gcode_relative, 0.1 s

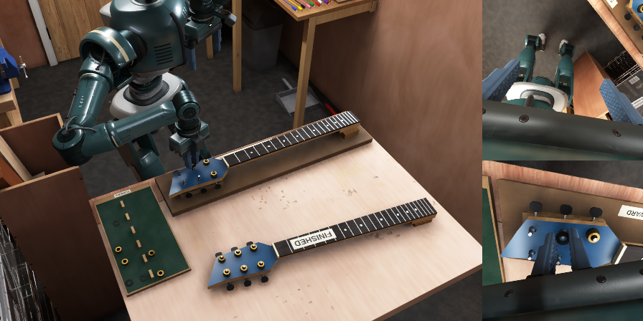R 388 -271 1046, 0 0 -100, 13 99 0, 18. L 284 -52 1245, 0 0 -100, 0 -100 0, 110. Base. Camera 1033 -986 2036, -38 58 -72, 83 56 0

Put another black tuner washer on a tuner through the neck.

T1 G91 G1 X0.3 Y0.2 Z-3.1 A0.0 B0.0 C0.0 S9.6
